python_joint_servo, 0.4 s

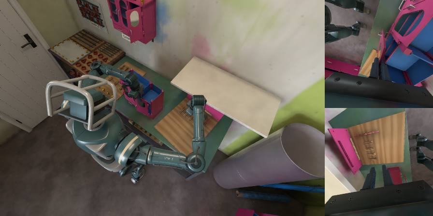R joints 107 67 -85 101 99 -95 -49, 468 -337 388, 22 11 -97, -97 11 -21, 20. L joints 89 28 -77 114 94 -90 5, 376 26 307, 3 -20 -98, 99 16 0, 4. Torso joints 492. Base. Camera -45 -447 1234, 43 28 -86, 59 -81 3
right.servo_j([1.873, 1.177, -1.490, 1.763, 1.720, -1.652, -0.864])
right.gripper.move(0.020)
left.servo_j([1.561, 0.496, -1.345, 1.998, 1.640, -1.573, 0.093])
left.gripper.move(0.004)
torso.move(0.492)
base.move(0.000, 0.000, 0.000)

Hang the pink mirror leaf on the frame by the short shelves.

left.servo_j([1.554, 0.474, -1.353, 1.930, 1.621, -1.568, 0.034])
left.gripper.move(0.000)
